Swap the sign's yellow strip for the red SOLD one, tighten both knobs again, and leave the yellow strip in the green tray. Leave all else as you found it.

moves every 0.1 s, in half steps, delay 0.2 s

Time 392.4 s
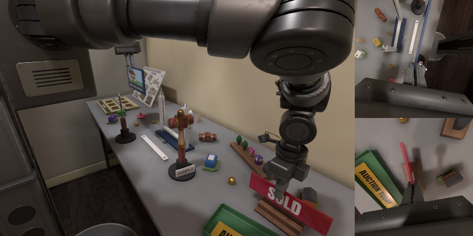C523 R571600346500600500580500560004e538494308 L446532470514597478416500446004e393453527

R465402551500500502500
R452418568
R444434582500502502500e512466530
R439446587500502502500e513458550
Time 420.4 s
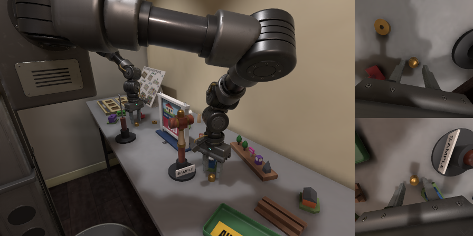C523 R530614384500600500428500569046e542505340 L434616507500600500444500417046e395506530

R500518500500500500500 L500504498
hold
hold
hold
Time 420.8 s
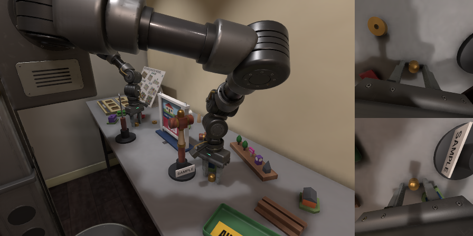C523 R530619385500600500428500569046e541507341 L434619507500600500444500417046e395507530

R502500500500500500460 L500500500500500500460
R502500500500500500460 L500500500500500500460
R500500500500500500460 L500500500500500500460
R498500500500500500471 L500500500500500500466
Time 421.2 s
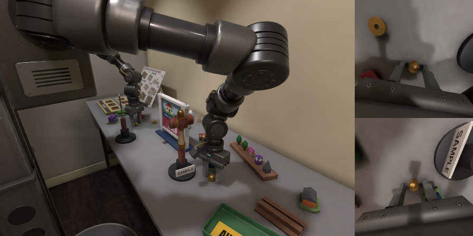C523 R530619385500600500428500569036e541507341 L434619507500600500444500417041e395507530

hold
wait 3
R502478500 L500478500
R506456499500496500500e508464497 L500452500500498500500
R523428506500468500500 L502418500500482500500e486444515
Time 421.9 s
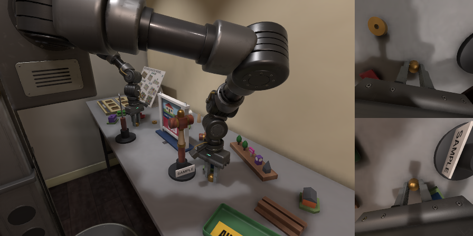C523 R530619385500600500428500569026e541508341 L434619507500600500444500417026e395507530

R538412509500438500500e511436492 L502398498500466500500e486432515
R546400518500416500500e508436488 L509386494500456500500e490428512
R543398523498410500500 L518386489500452500500e501430506
R535394534500406500500 L535386481500450500500
